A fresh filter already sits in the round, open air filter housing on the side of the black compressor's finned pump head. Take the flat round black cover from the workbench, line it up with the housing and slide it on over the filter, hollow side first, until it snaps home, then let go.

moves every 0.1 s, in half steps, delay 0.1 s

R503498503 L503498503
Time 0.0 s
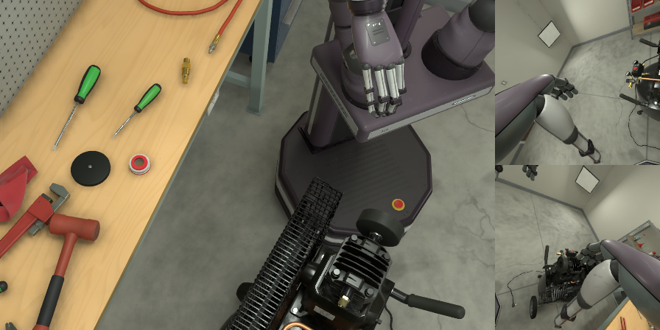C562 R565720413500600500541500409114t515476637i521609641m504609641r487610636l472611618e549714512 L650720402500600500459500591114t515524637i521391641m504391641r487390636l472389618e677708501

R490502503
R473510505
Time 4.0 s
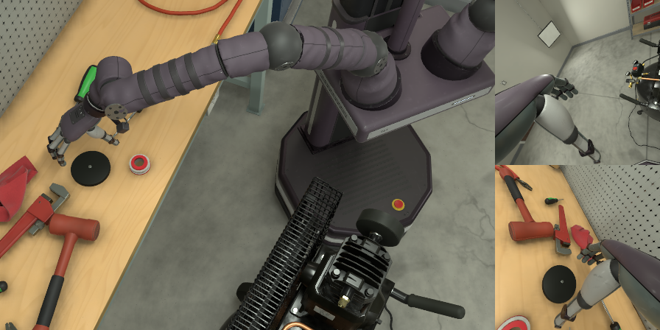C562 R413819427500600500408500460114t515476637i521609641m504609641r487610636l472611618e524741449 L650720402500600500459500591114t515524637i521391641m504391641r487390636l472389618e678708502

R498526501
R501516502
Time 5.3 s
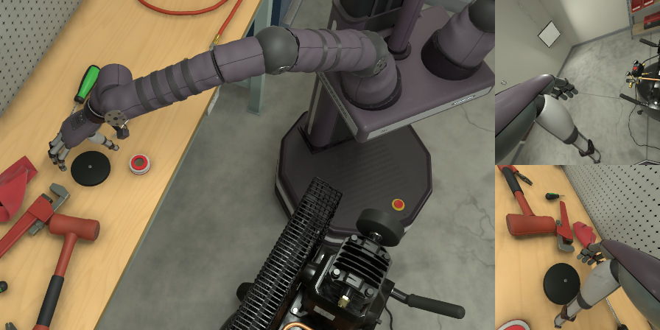C562 R413823427500600500408500460114t515476637i521609641m504609641r487610636l472611618e523742448 L650720402500600500459500591114t515524637i521391641m504391641r487390636l472389618e678708502

R503496503
hold
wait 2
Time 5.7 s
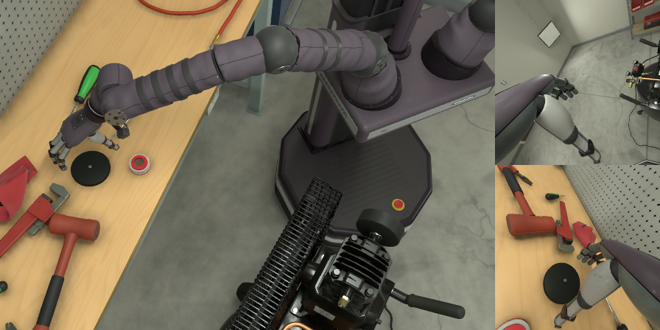C562 R413823427500600500408500460114t515476637i521609641m504609641r487610636l472611618e523742448 L650720402500600500459500591114t515524637i521391641m504391641r487390636l472389618e678708502

R497514497i500499500r500496500l500497502
R494530492t500508503i500495501m500497500
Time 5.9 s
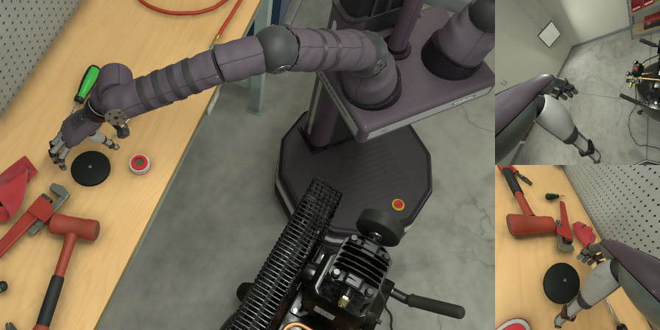C562 R413823427500600500408500460114t515476637i521609641m504609641r487609636l472610618e523742448 L650720402500600500459500591114t515524637i521391641m504391641r487390636l472389618e678708502

R492544491t500504501i500496500m500496500
R495546494t500510503i500494501m500496500
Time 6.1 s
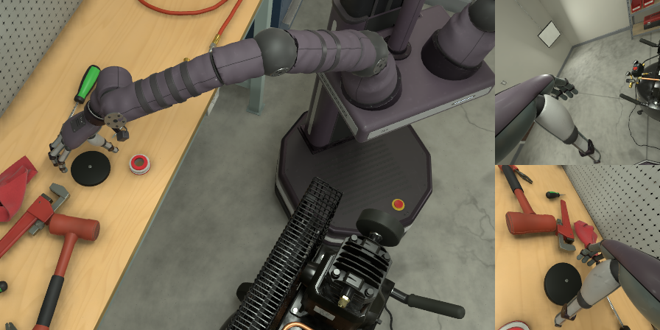C562 R412827426500600500408500460110t515481639i521605641m504607640r488606636l472608620e521744447 L650720402500600500459500591114t515524637i521391641m504391641r487390636l472389618e678708502

R499538498t500499499i500500499
R500530500t500497499
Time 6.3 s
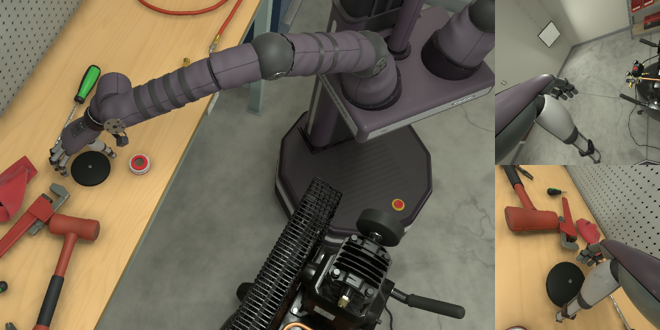C562 R412831426500600500408500460105t515484640i521603641m504605640r488606636l472608620e520746447 L650720402500600500459500591114t515524637i521391641m504391641r487390636l472389618e678708502

R501522502
R501516502
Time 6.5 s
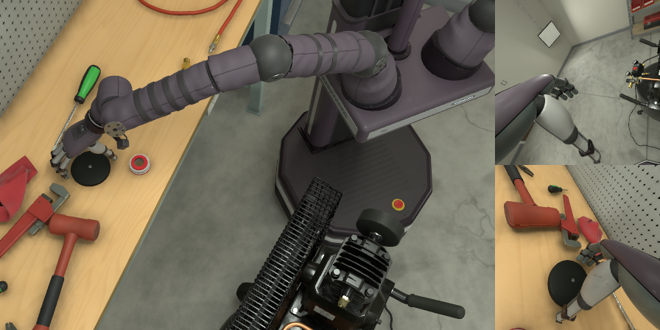C562 R412833426500600500408500460110t515480639i521605640m504605640r488606636l472608620e520747447 L650720402500600500459500591114t515524637i521391641m504391641r487390636l472389618e678708502

hold
hold
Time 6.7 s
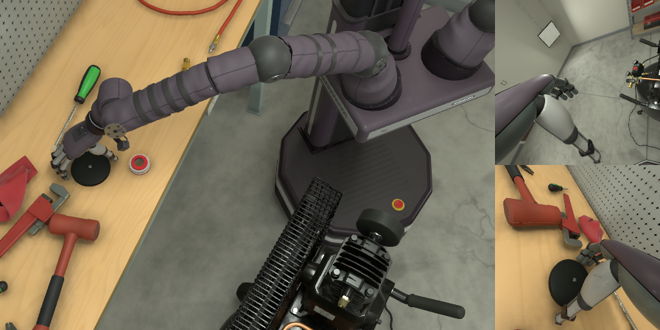C562 R412834426500600500408500460111t515479639i521605640m504605640r488606636l472608620e519747447 L650720402500600500459500591114t515524637i521391641m504391641r487390636l472389618e678708502

hold
Rt500508501i500494500m500494500r500495500l501493501
hold
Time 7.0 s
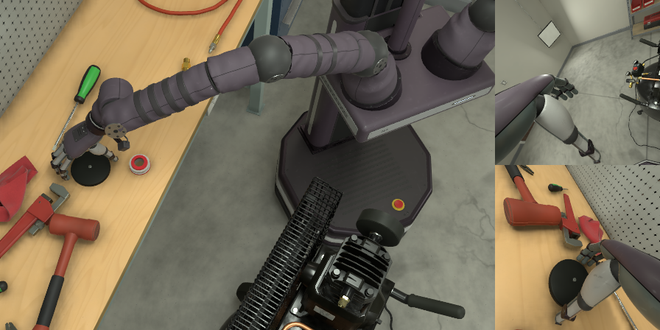C562 R412834426499600500408499460111t515479639i521605640m504605640r488606636l472608620e519747447 L650720402500600500459500591114t515524637i521391641m504391641r487390636l472389618e678708502

Rt500507501i500494501r500495500l500495500
Rt500506500i500494500m500494500r500495500l500496500
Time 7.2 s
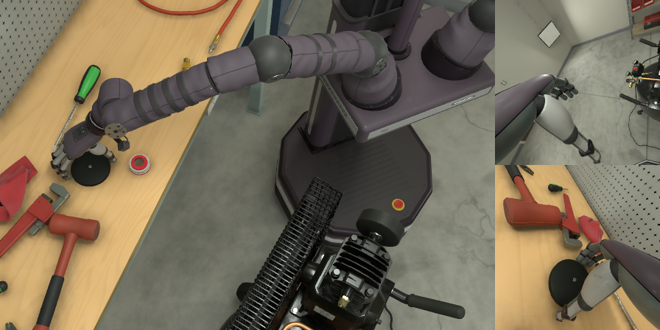C562 R412834426499600500408499460100t515486639i521600640m504601640r488602636l473601621e519747447 L650720402500600500459500591114t515524637i521391641m504391641r487390636l472389618e678708502

Rt500506500m500494501r500495500l500495500
Rt499500500i500499500m500494501r500495500
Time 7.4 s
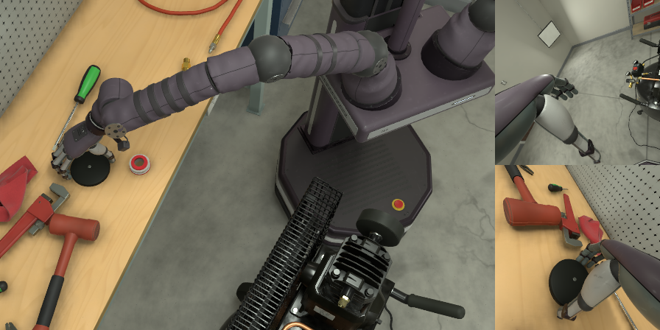C562 R412834426499600500408499460096t515488639i521599640m504599640r488599636l473599621e519747447 L650720402500600500459500591114t515524637i521391641m504391641r487390636l472389618e678708502

Rt500507502i500496501m500497501r500495500
Rt500520502i499488501m500494500
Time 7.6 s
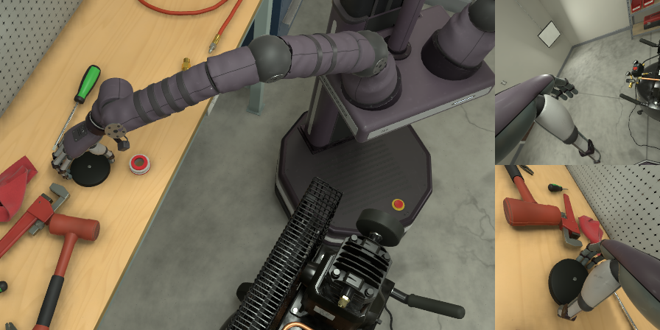C562 R412834426499600500408499460096t515488640i521599640m504598640r488595636l473596621e519747447 L650720402500600500459500591114t515524637i521391641m504391641r487390636l472389618e678708502

Rt501535501i499482500m500491499
Rt501537501i499480500m500489500
R503496500i499479500r500495500
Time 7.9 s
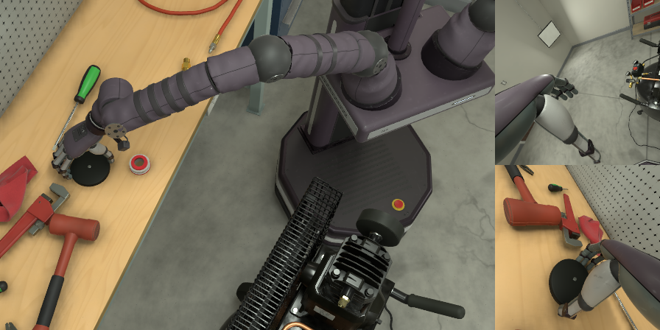C562 R412834426500600500408500460093t515491640i521599640m504598640r488594636l473596621e519747447 L650720402500600500459500591114t515524637i521391641m504391641r487390636l472389618e678708502

R503482500t501534500m500488500
R507460496
